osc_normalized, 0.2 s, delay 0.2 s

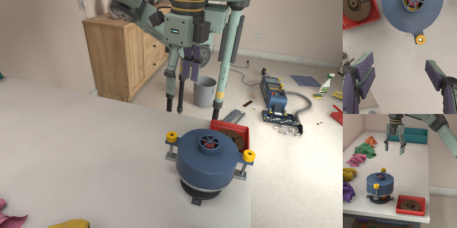R 681 67 266, 1 0 -100, 97 -24 1, 80. Base. Camera 1104 176 489, -77 -23 -59, -32 95 4

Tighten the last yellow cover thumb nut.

[-0.003, 0.004, 0.001, 0.000, 0.000, 0.000, -0.34, 0.000, 0.000, 0.000]
